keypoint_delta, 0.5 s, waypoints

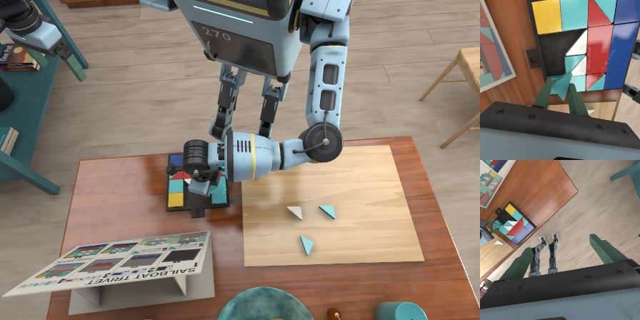R -450 510 516, 0 100 0, -91 0 41, 110. L -120 838 328, 1 100 0, 27 -1 96, 30. Camera 918, -2 89 45, 100 2 0

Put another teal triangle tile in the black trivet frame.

R500500500500500500500500500 L429512519513500487486500510
